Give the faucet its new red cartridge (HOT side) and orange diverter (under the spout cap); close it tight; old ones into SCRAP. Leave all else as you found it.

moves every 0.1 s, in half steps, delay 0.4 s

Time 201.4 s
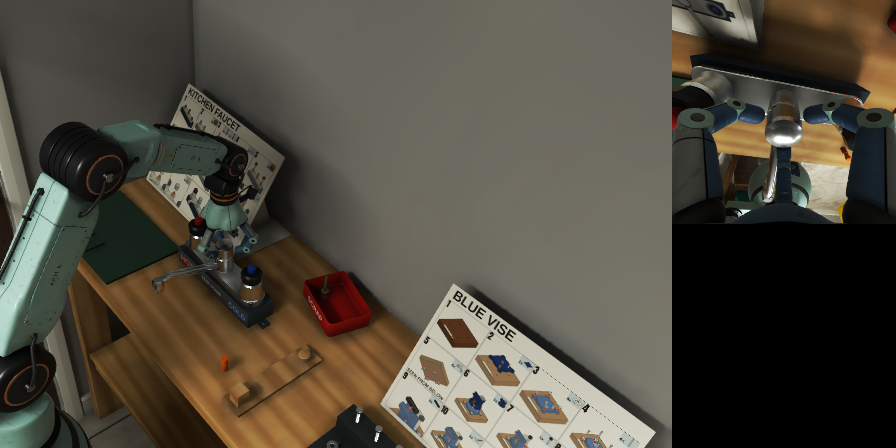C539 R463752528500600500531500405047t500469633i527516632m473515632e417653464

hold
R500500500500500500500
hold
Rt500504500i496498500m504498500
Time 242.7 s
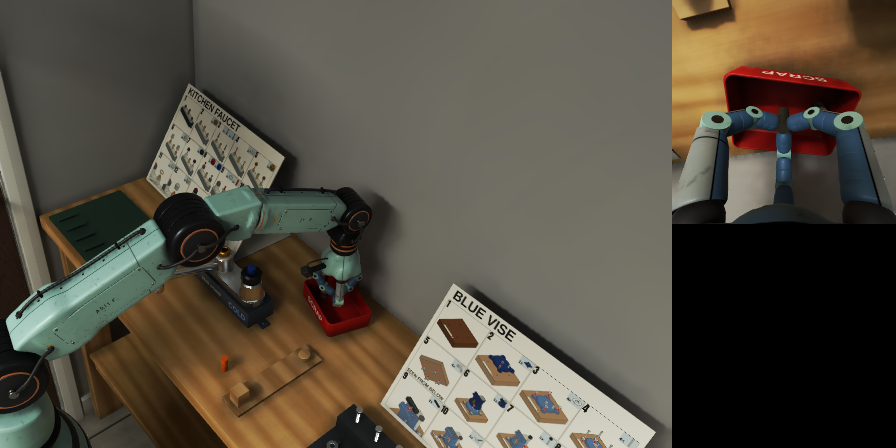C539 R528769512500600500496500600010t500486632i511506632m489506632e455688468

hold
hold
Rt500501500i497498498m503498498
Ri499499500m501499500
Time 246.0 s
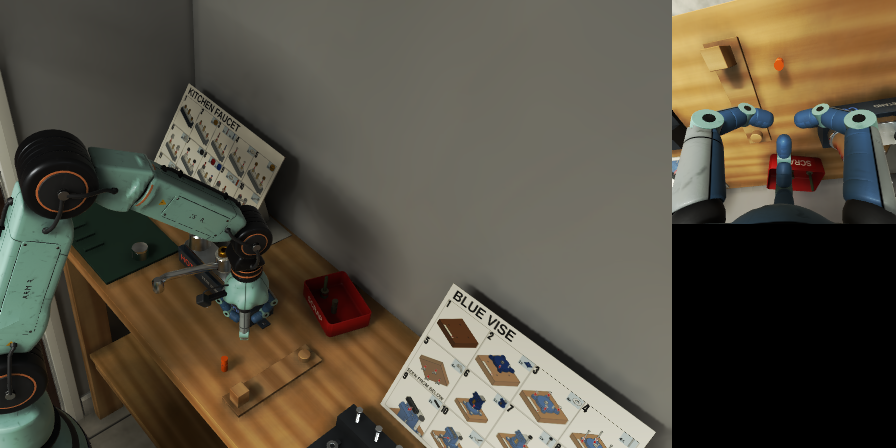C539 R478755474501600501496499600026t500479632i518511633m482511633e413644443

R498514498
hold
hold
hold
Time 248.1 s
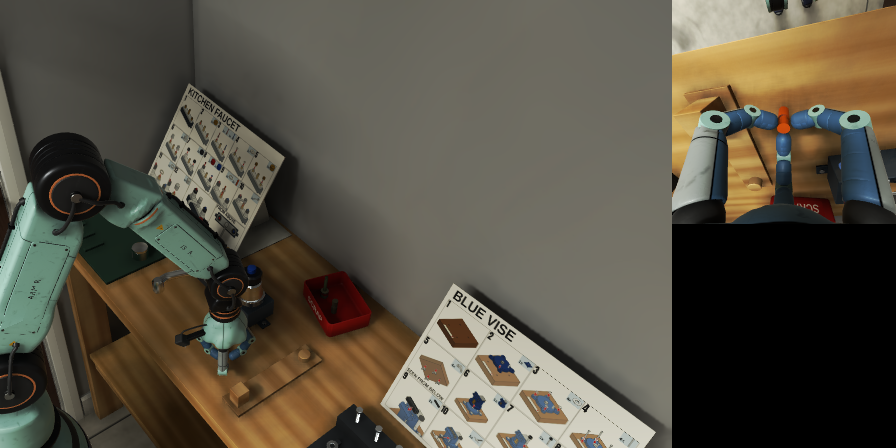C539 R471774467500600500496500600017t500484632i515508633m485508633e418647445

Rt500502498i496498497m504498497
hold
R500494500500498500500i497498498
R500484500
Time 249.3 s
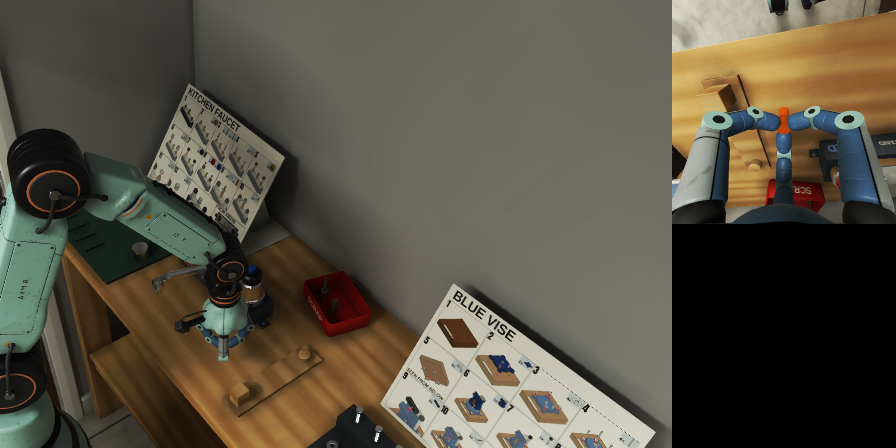C539 R471763468500600500493500600011t500487632i512506632m489506632e410643441

R490452597500494502500
R488464603500496500500
R486476605502496500500
R486486605502494500500
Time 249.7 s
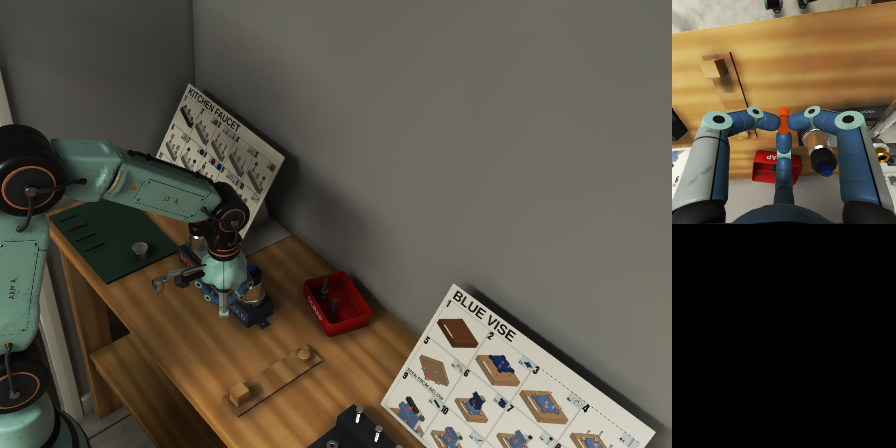C539 R469744481501600500489500599011t500487632i512506632m489506632e403641440

R488498601502494502500
R489512591502496502500
R492522573502496500500
R493528552502494500500
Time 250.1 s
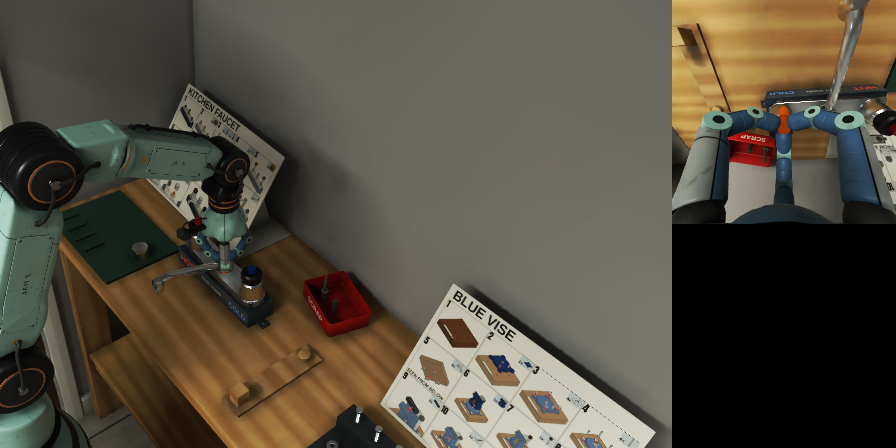C539 R466735504501600500485501599011t500487632i512506632m489506632e407644446

R496528532502494500500
R499524514
R500516504500498500500
hold
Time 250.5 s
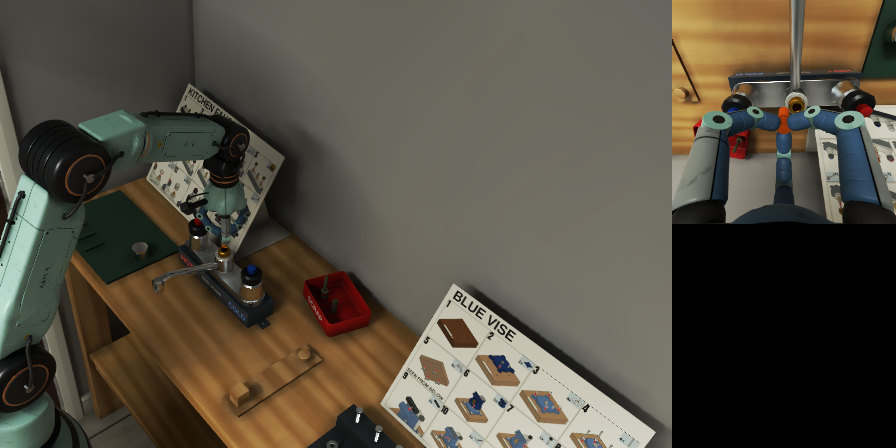C539 R463737523500600499481501598011t500487632i512506632m489506632e413649457

R500502500
hold
hold
R500508500
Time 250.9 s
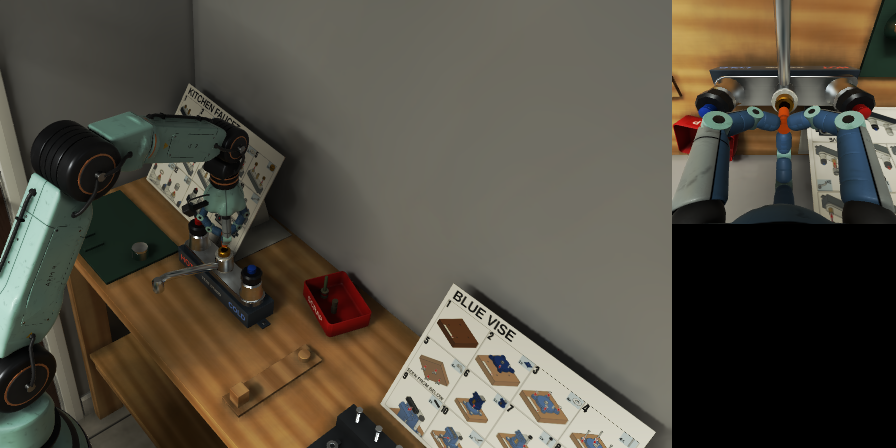C539 R463742528500600500478500598010t500487632i512506632m489506632e415651461

R498516498
R498518498
R500514500
R500510500
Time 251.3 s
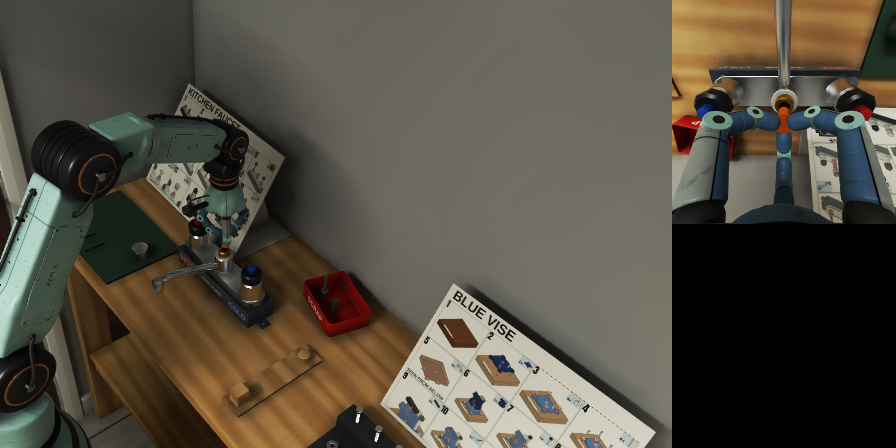C539 R463742528500600500478500598010t500487632i512506632m489506632e415651461

R500504500
hold
hold
R500508500
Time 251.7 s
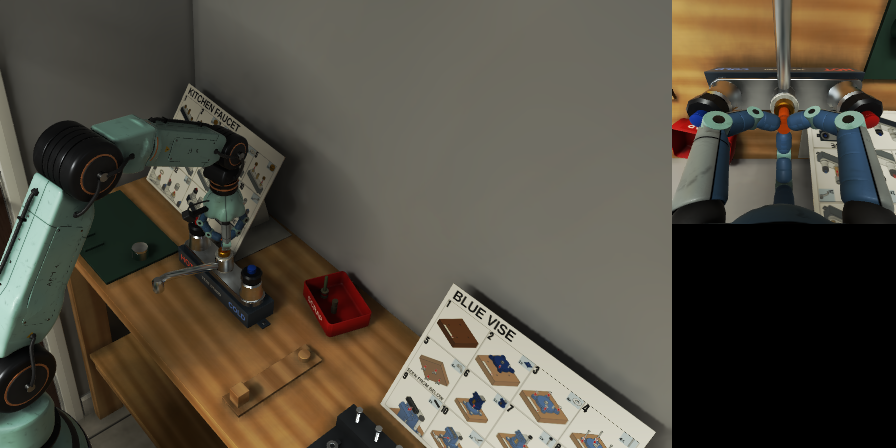C539 R463746528500600500478500598011t500487632i512506632m489506632e415652462

R500516500
R500520500
R502522500
R500518500
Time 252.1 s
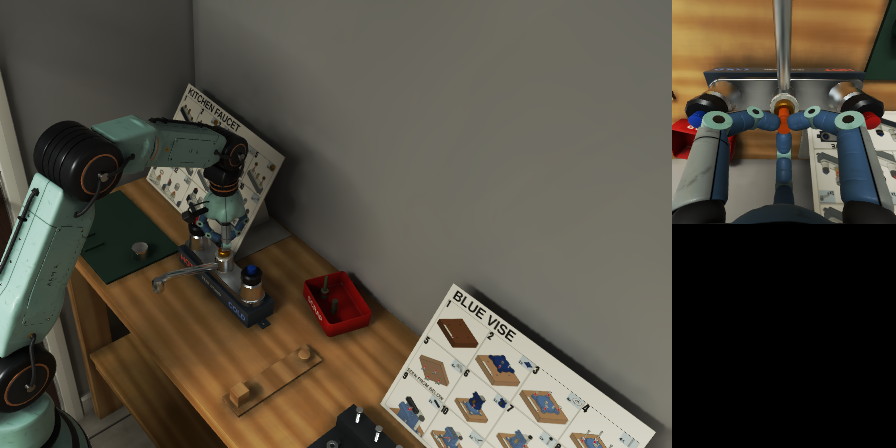C539 R463746528500600500478500598011t500487632i512506632m489506632e415652462

R500512500
hold
hold
hold
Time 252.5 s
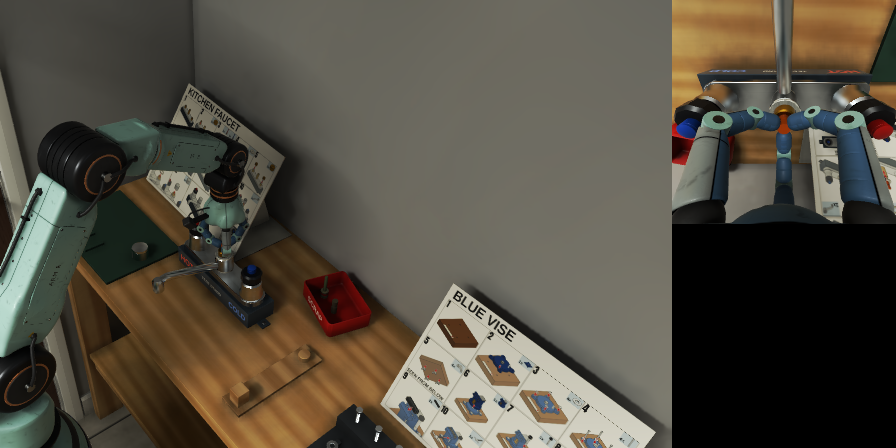C539 R463751528500600500478500598011t500487632i512506632m489506632e416653463

Rt500501499i499499499m501499499
Rt500500499i499500500m501500500
Rt500498500i502501500m498501500
Rt500496500i504502500m496502500
Rt500489502i509506500m490506500
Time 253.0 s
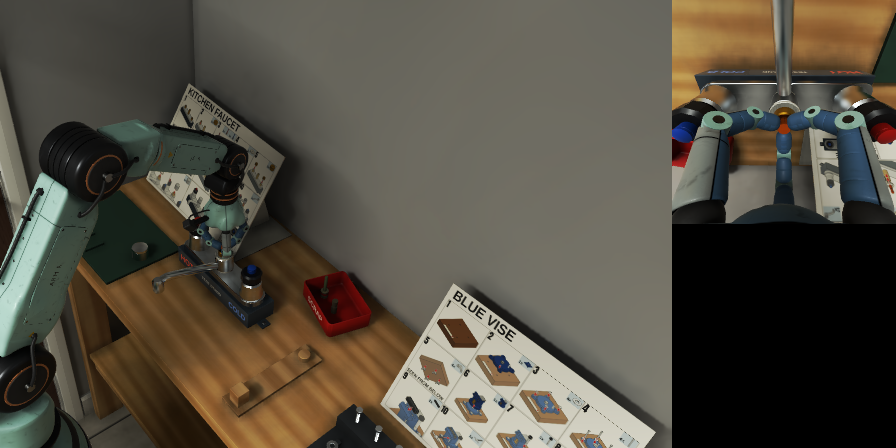C539 R463752528500600500478500598011t500487632i512506632m489506632e417653464

Rt500483501i515509500m484509500
Rm487508501
hold
hold
hold
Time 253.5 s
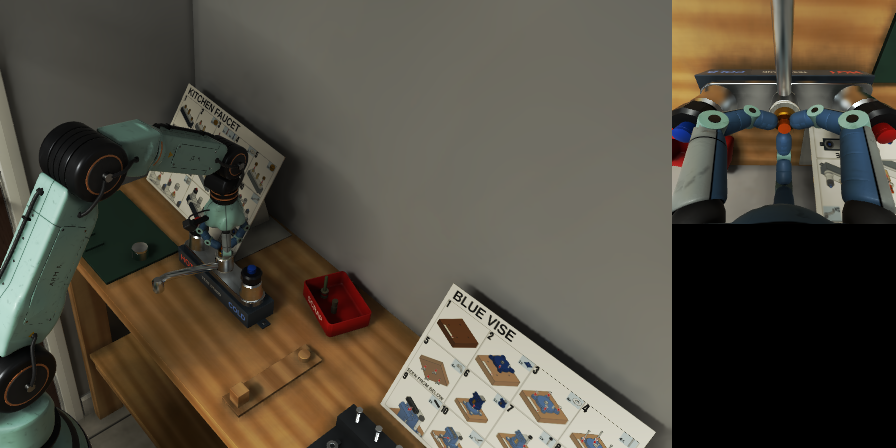C539 R463752528500600500478500598020t500481633i516508633m485509633e417653464

R500498500500496500500
R500492500500490500500
R500484500500482500500
R500474500500474500500
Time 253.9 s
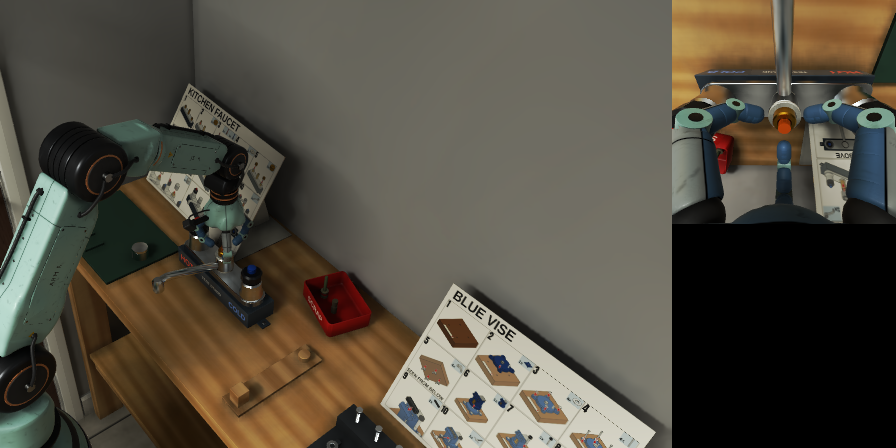C539 R463752528500600500478500598049t500468633i528516633m472516633e417653464

R494466502500470500500
R484462507500468500500
R465462514500468500500
R439468522500468500500
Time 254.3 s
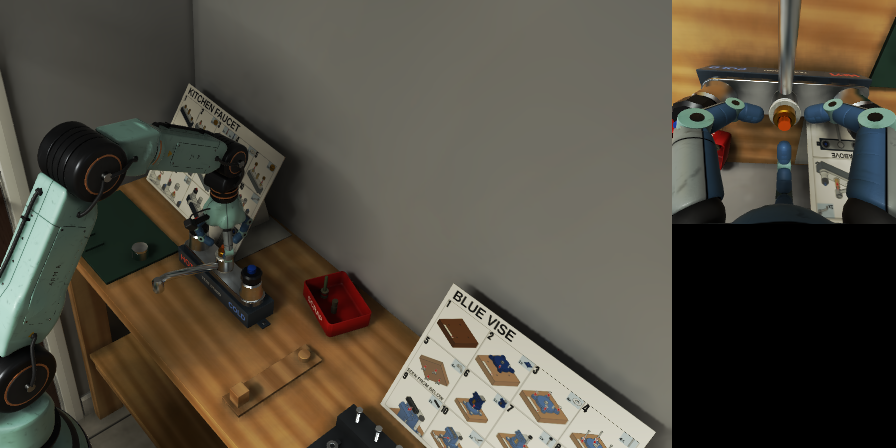C539 R463750528500600500471500596049t500467633i528516633m472517633e416653463

R418480529500470500500
R404490534500470500500
R400502536500468502500
R396514538500468502500
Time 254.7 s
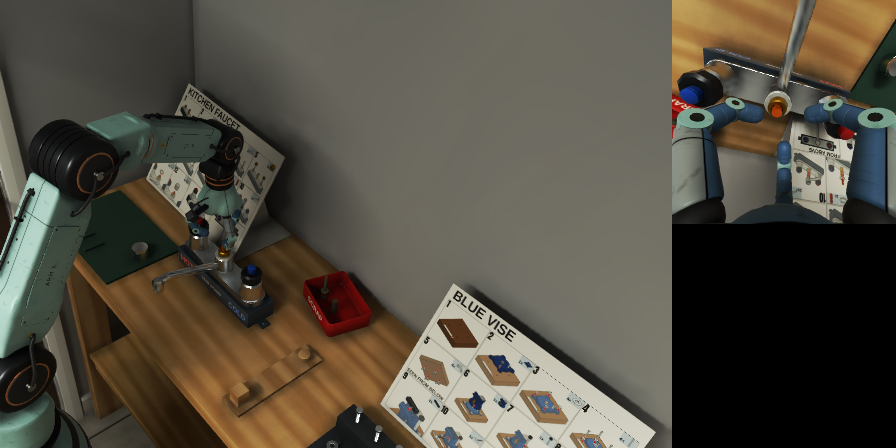C539 R459742529500600500449500586049t500467633i528516633m472517633e413650461

R398528538500468502500
R402542536500468502500
R412554531500468502500
R429564526500470500500
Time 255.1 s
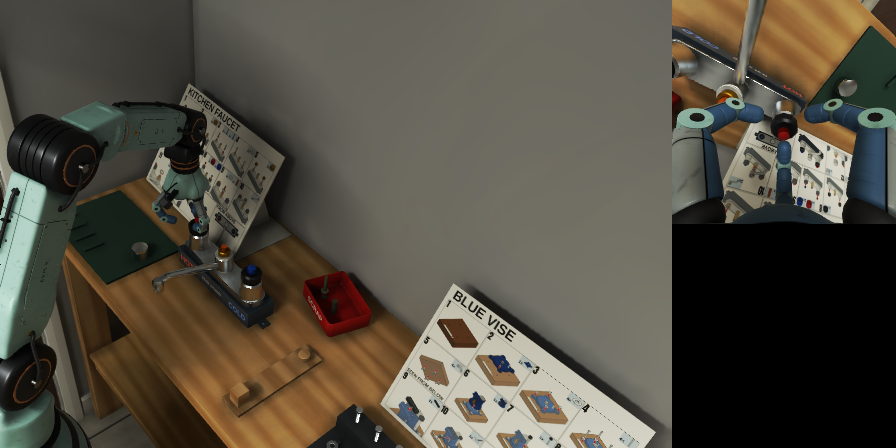C539 R439740536501600500430500571049t500467633i528516633m472517633e407648461

R447568519500470500500
R467564512502468502500
R484552505502472502500
R494536500500478502500
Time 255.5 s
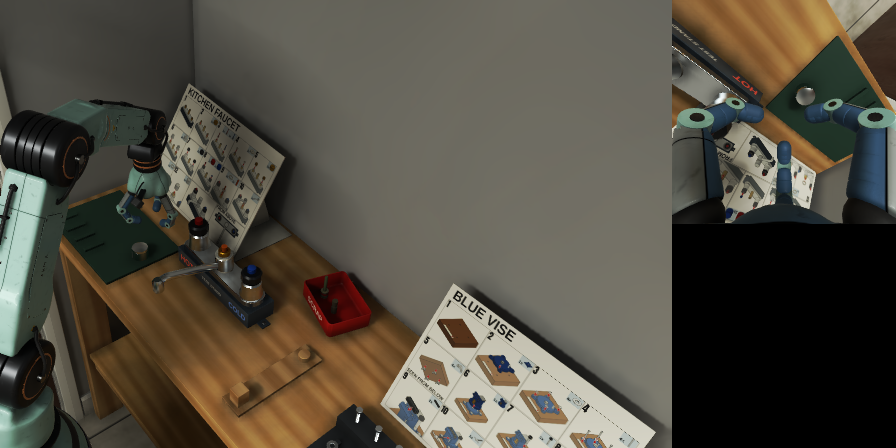C539 R418748544500600500415500552049t500467633i528516633m472517633e402650466

R498522500500486500500
hold
hold
hold
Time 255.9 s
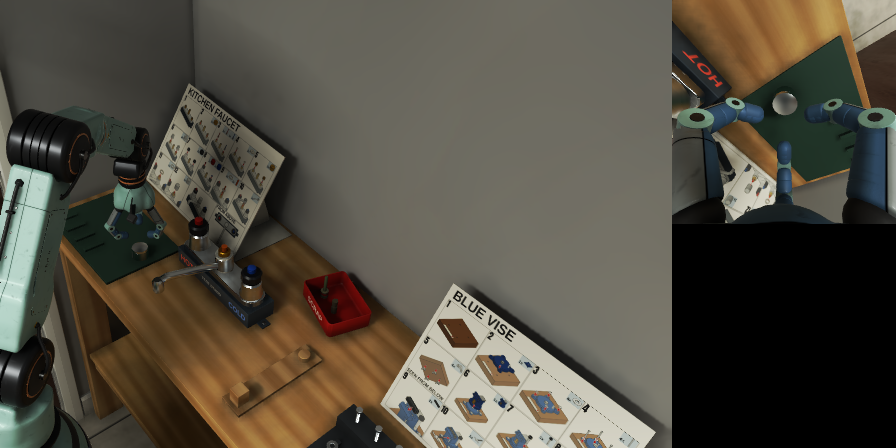C539 R409762547500600500405500532049t500467633i528516633m472517633e401654473

R502508500
R500520500
R500532502
R500540502
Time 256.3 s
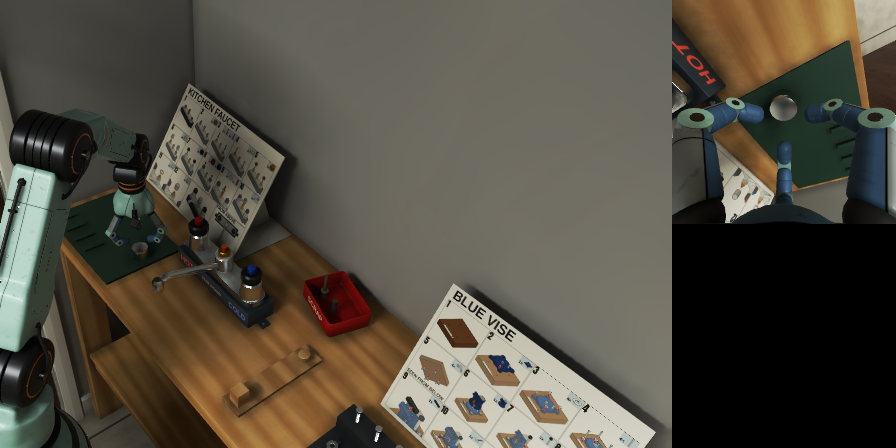C539 R409765547500600500403500526049t500467633i528516633m472517633e401654475

R500540500
R500534500
R500524498
R500516500
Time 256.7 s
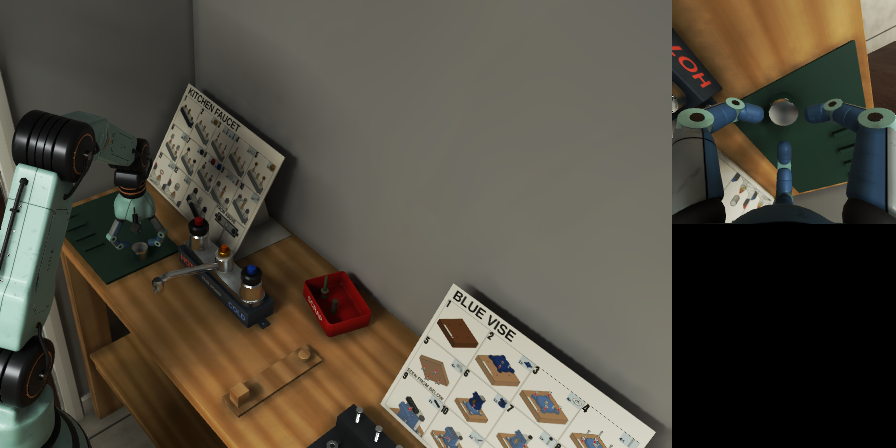C539 R409769547500600500403500526049t500467633i528516633m472517633e401656476

R500506500
R500502500
hold
hold
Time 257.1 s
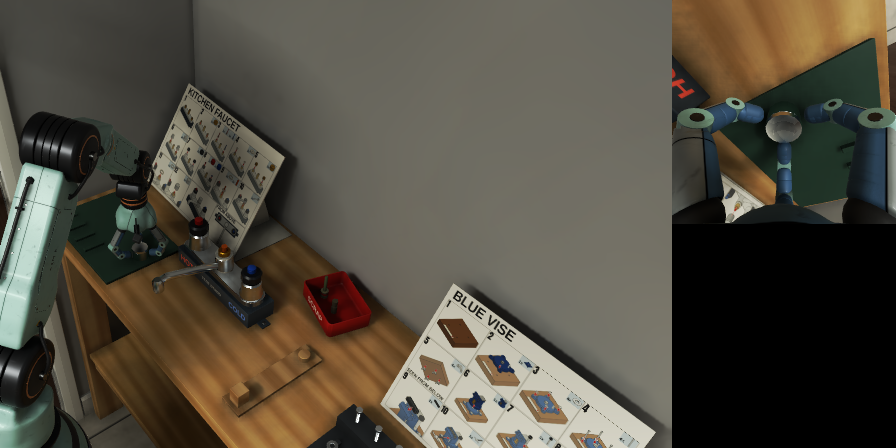C539 R409776547500600500403500526049t500467633i528516633m472517633e402658480

Rt500505499i495497500m504497499
hold
hold
Rt500501500i495498500m505497500
Rt500507500i495498500
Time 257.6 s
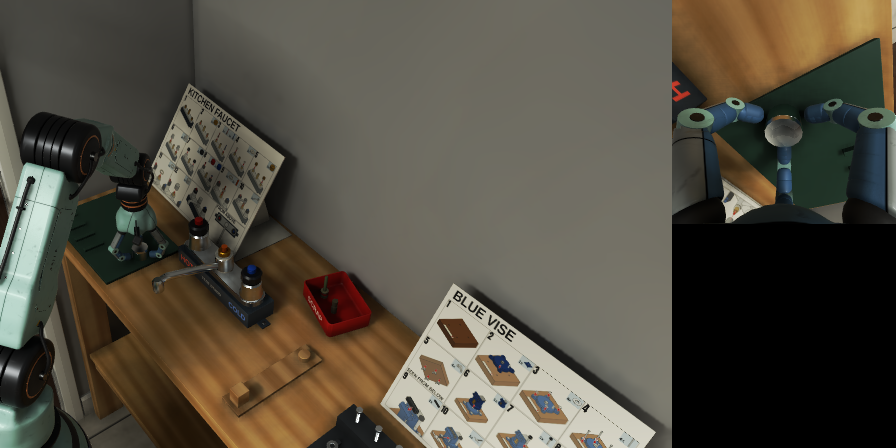C539 R409777547500600500403500526048t500468633i528516633m472516633e402659480

Ri499500500m505498500
Rt500502499i498498498m503499498
Rt500504497i492494495m508495495
Rt500506496i488492493m510493493
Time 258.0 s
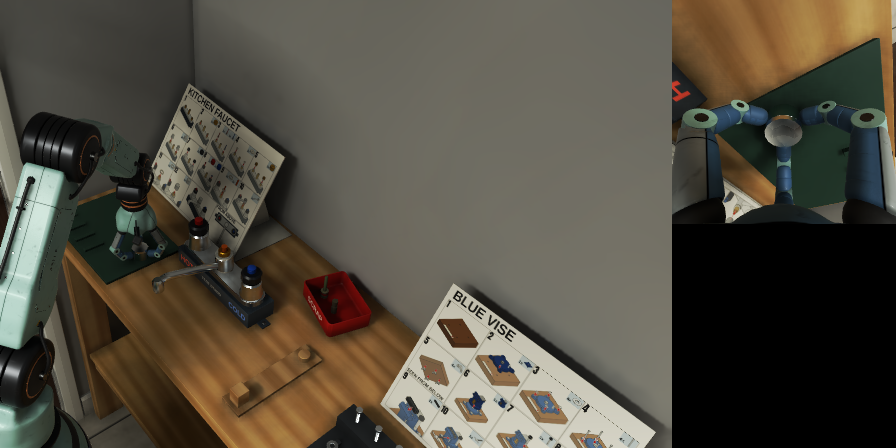C539 R409777547500600500403500526038t500472632i523513633m477513633e402659480

Ri489494494
hold
R500498500500494500500i491495495m510495495
R500492500500488500500i491494495
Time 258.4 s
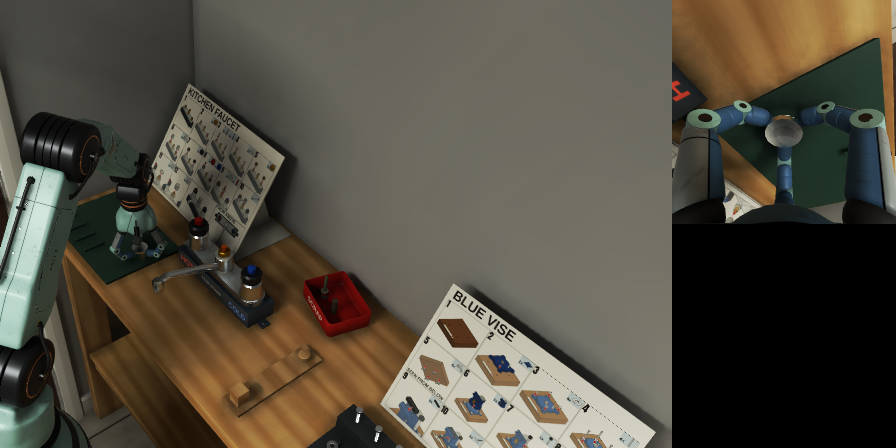C539 R409777547500600500403500526035t500474632i522513632m478513632e402659480

R500480500500482500500
R502464500500478502500
R508444498500476502500
R514430493500474500500t500507496i490494494m511495494
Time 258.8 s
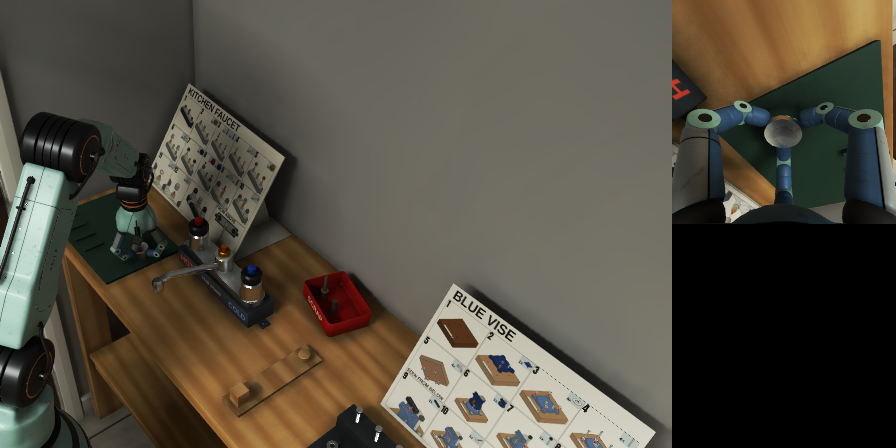C539 R409777547500600500403500523034t500475632i521513632m478512632e402659480

R525418491500474500500t500508495i488493493m512494493
R537412488500476500500t500509494i487492492m514493492
R553416481498476500500t500509495
R565422476498474500500
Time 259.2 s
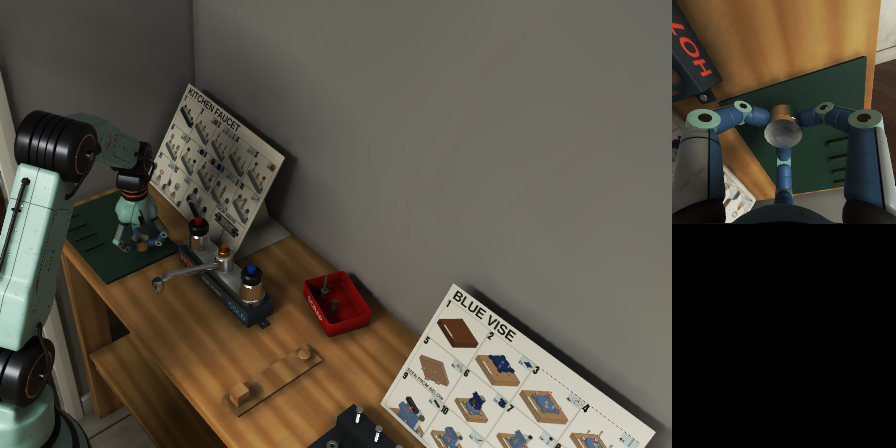C539 R410767547500600500400500506034t500475632i521513632m478512632e402656477

R573436474500474500500
R581446473500476500500
R586458471500476498500
R590470469500474498500
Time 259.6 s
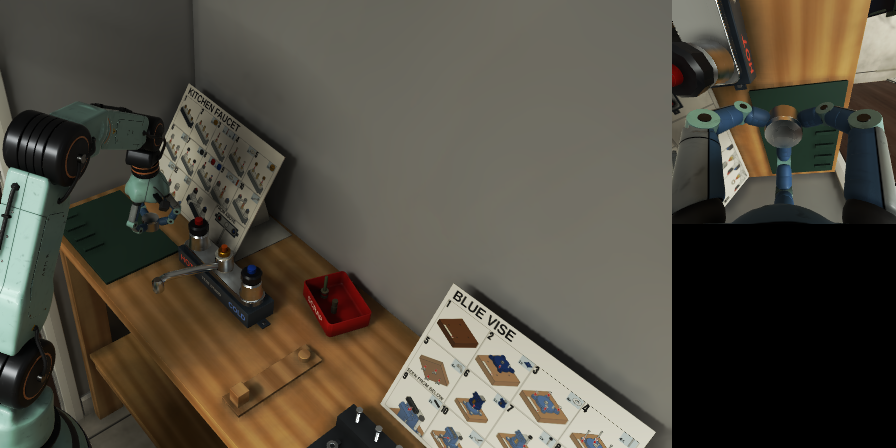C539 R420749543500600500401500487034t500475632i521513632m478512632e403650467

R592482467498474500500
R588496467498476500500
R580508471500476498500
R567518478500474498500
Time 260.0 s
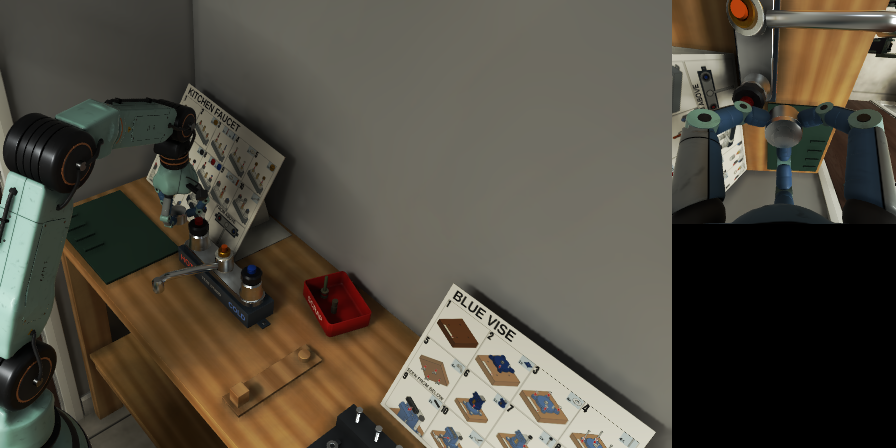C539 R438738537500600501405500468034t500475632i521513632m478512632e406648461

R547528483500474498500
R531530488500476500500
R516526493500480500500
R506518500500486498500
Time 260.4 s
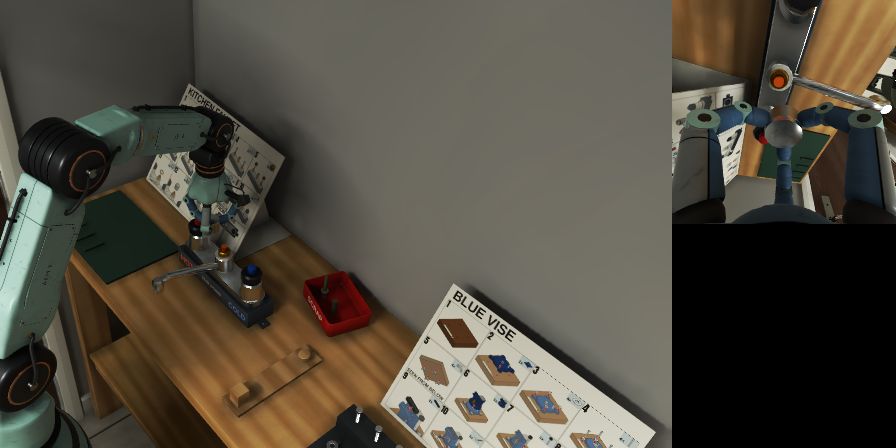C539 R457738530500600500413500450034t500475632i521513632m478512632e411649460

R500510500
R500502500500498500500
hold
hold
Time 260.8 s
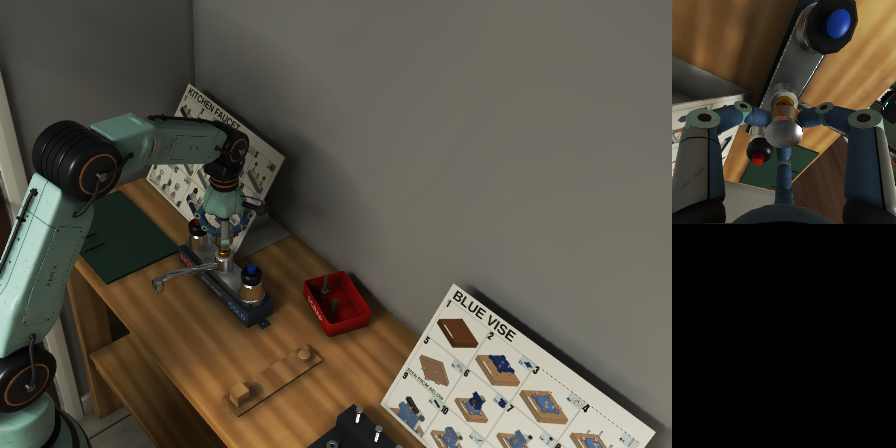C539 R463744528500600500423500436034t500475632i521513632m478512632e415651461

R500506500
R500516500
R500524498
R500528498
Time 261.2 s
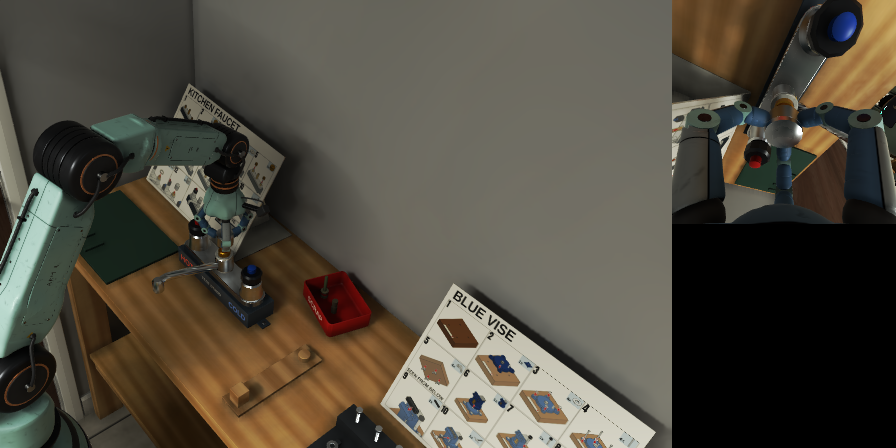C539 R463744528500600500424500435034t500475632i521513632m478512632e415652462

R500524500
R500516500
hold
hold
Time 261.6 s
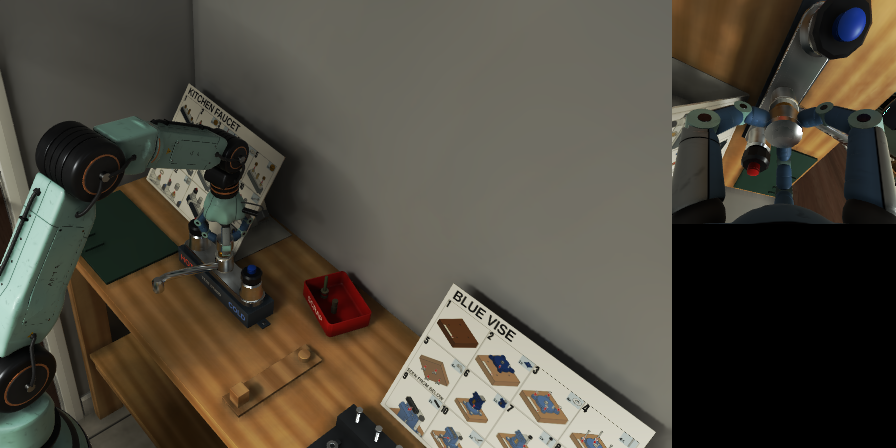C539 R463748528500600500424500435034t500475632i521513632m478512632e416652463

R500502500500546500500
R500502500500592500500
R500502500500608500500
R500502500500610500500
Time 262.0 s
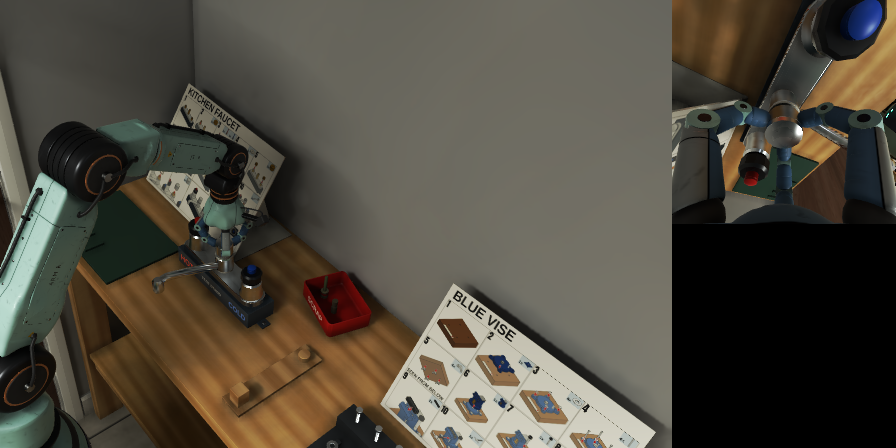C539 R463751528500600500424500435034t500475632i521513632m478513632e417653463

R500502500500612500500
R500502500500610500500
R500502500500608500500
R500502500500610500500
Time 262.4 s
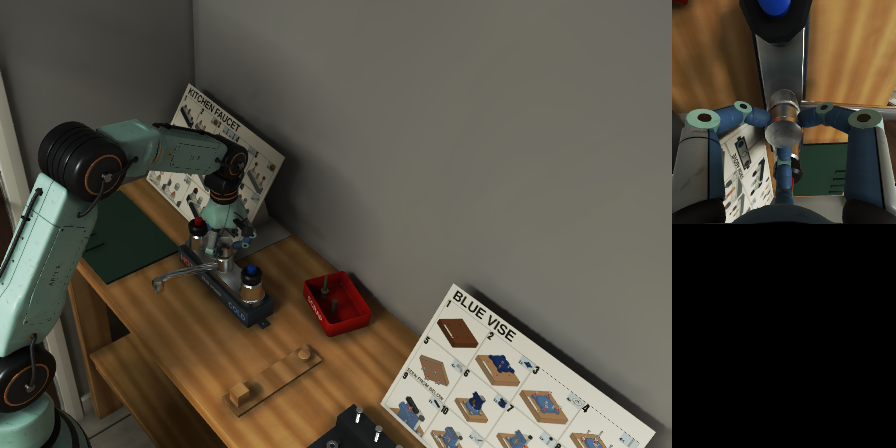C539 R463751528500600500400500494034t500475632i521513632m478513632e417653463

R500502500500610500500
R500502500500608500500
R500502500500610500500
R500502500500608500500
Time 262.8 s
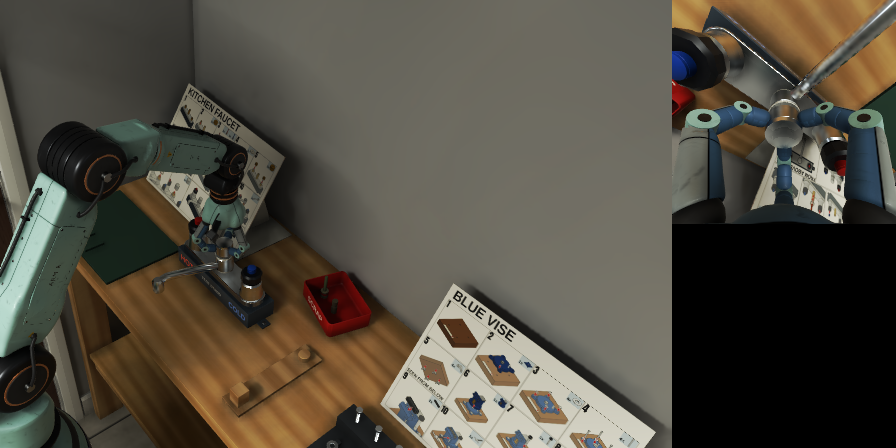C539 R463751528500600500429500570034t500475632i521513632m479513632e416653463

R500502502500608500500
R500502502500610500500
R502502500500610500500
R502502500500610500500
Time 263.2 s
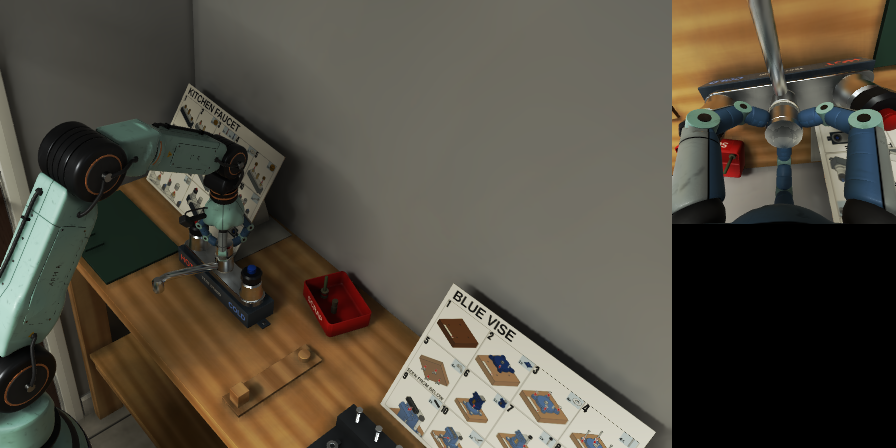C539 R463751528500600500504500600034t500475632i521513632m479513632e416653463

R500502500500608498500
R500502500500610498500
R502502500500612500500
R502502500500610500500
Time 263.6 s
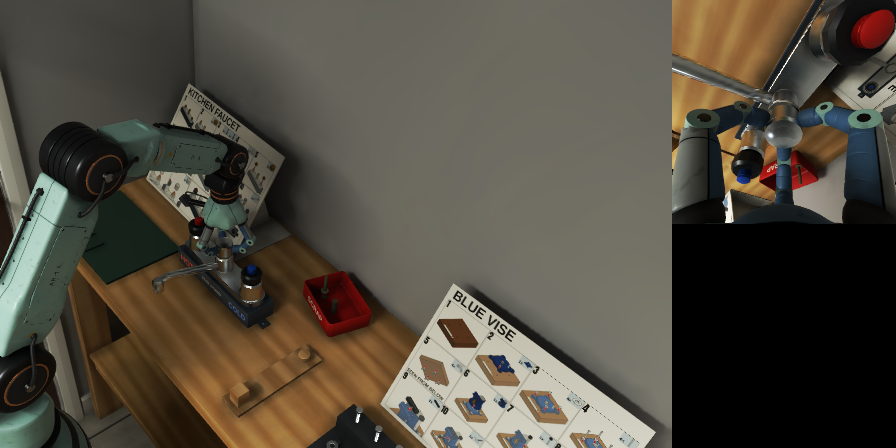C539 R463751528500600500576500565034t500475632i521512632m479513632e417653464

R500502500500610498500
R500500500500610498500
R502500500500610498500
R502502500500610500500
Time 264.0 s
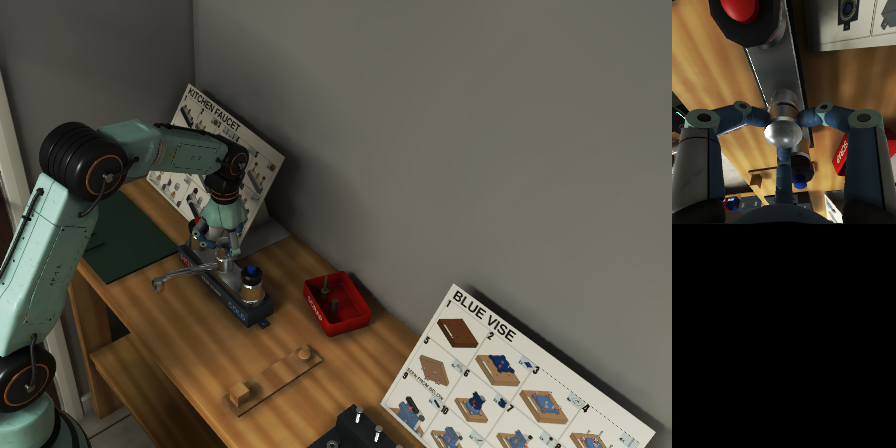C539 R463751528499600500599501488034t500475632i521512632m479512632e417653464

R502502500500610500500i487493493m514494492
R502500500500610498500
R500500500500610498500
R500502500500602500500
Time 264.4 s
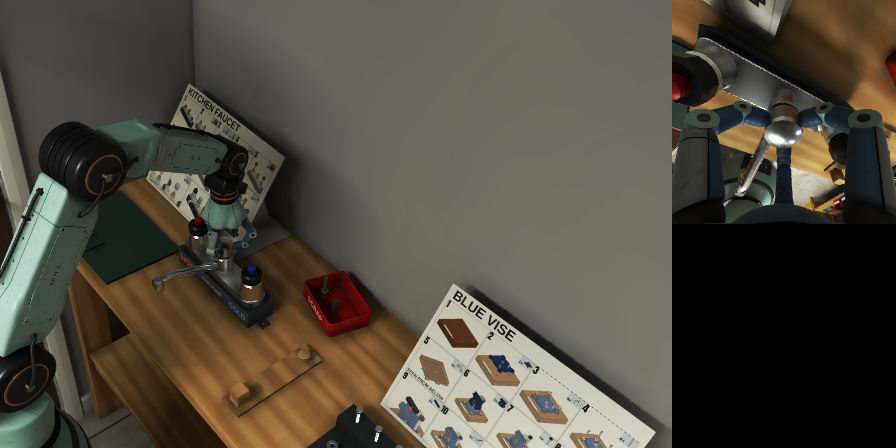C539 R463751528500600500558500418034t500475632i521512632m478512632e417653464

R502502500500564500500
hold
hold
R502500500498500500500
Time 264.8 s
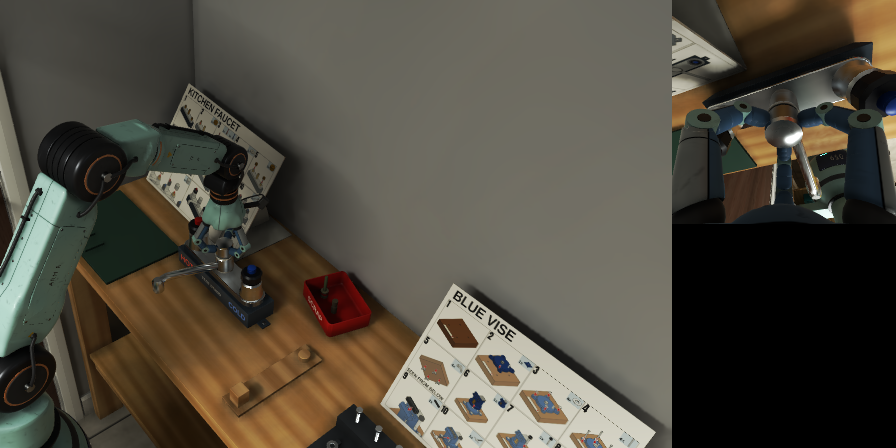C539 R463751528500600501479501402034t500475632i521513632m479513632e416653463

hold
hold
R502502500t500507497i490494495m511495495
Rt500502499i496498499m504498499
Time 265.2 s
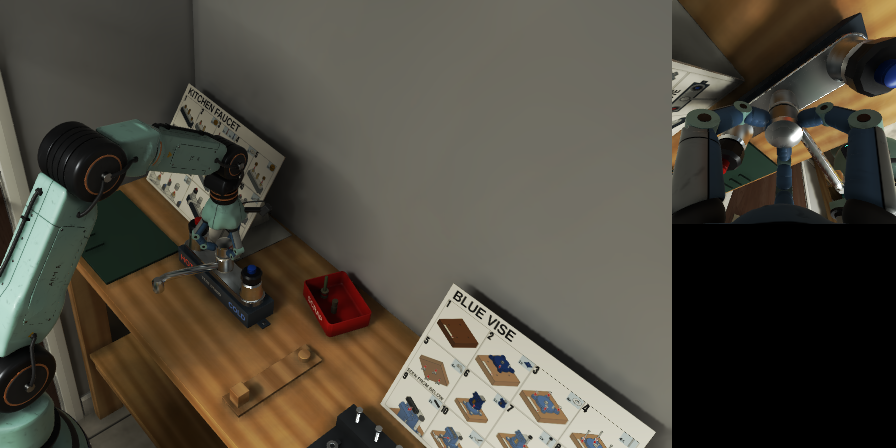C539 R463751528500600500461501408034t500475632i521513632m478513632e417653463

Rt500499500i501500500m499500500
Rt500497500i503501500m497501500
Rt500495500i504502500m496502500
hold
R500500500t500498500
Ri502501500
R500500500500492500500t500500501
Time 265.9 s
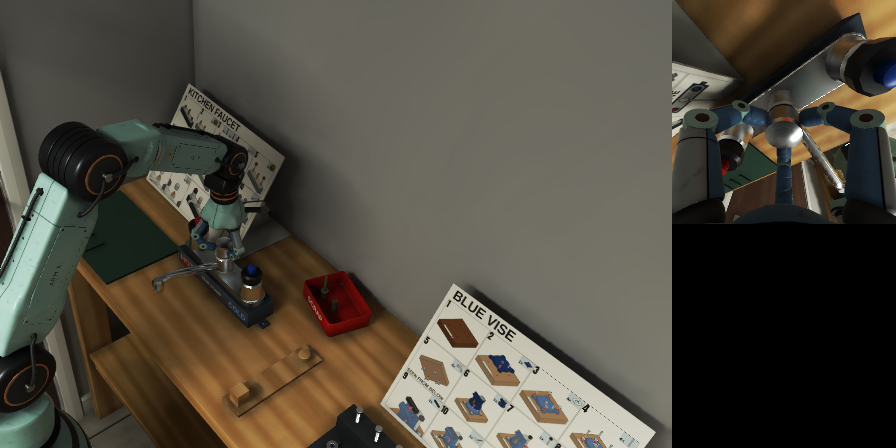C539 R463752528500600500461500408039t500473632i523514632m476514632e417653464

R500500500500454502500
R500500500500412502500
R500500500500394500500
R498500500500392500500t500499500
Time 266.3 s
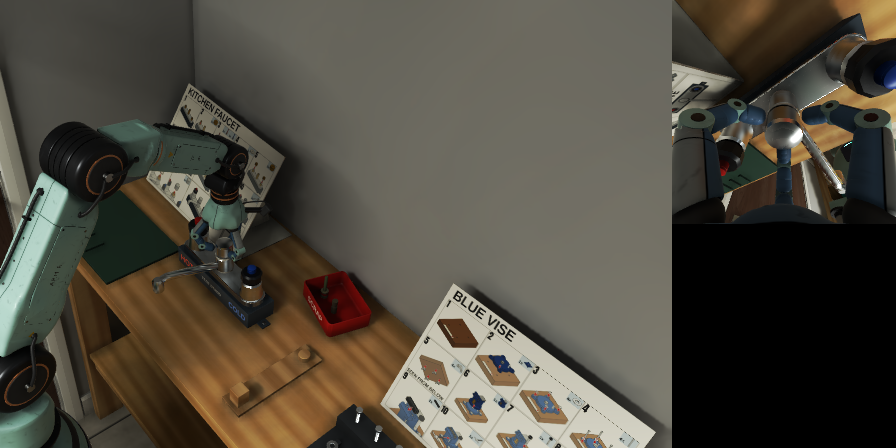C539 R463752528500600500462500407045t500470632i526515633m474515633e417653464

R498500500500390500500
R500500500500390502500
R500498500500390502500
R500500500500390500500
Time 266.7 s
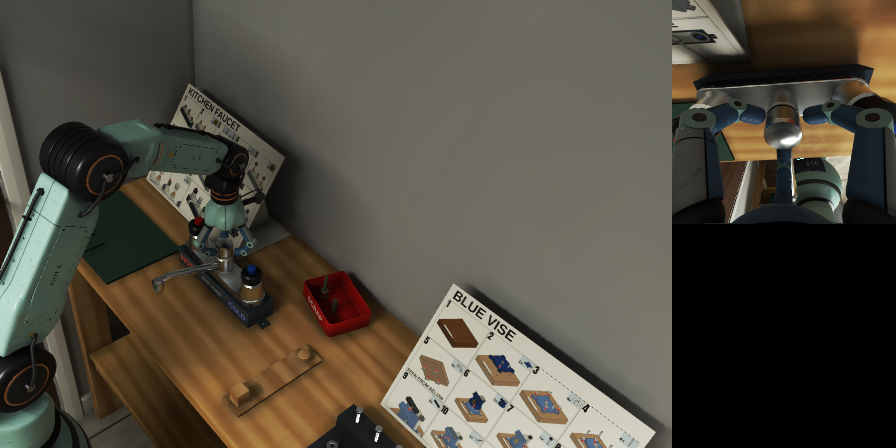C539 R463752528500600500525500403045t500470633i526516633m474515633e417653464

R500500500500390500500
R500500500500390502500
R500500500500390502500
R500500500500390500500
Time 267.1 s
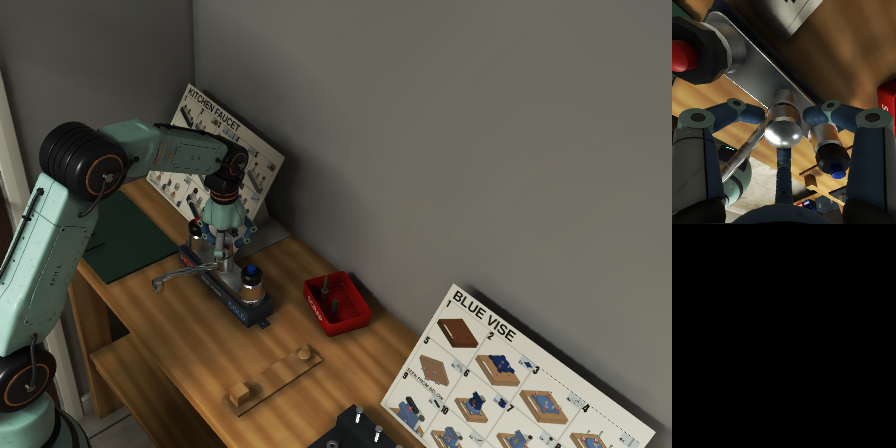C539 R463752528500600500589500454046t500469633i527516633m474515633e417653464

R500500500500388500500
R500500500500388500500
R500500500500390502500
R500498500500392502500
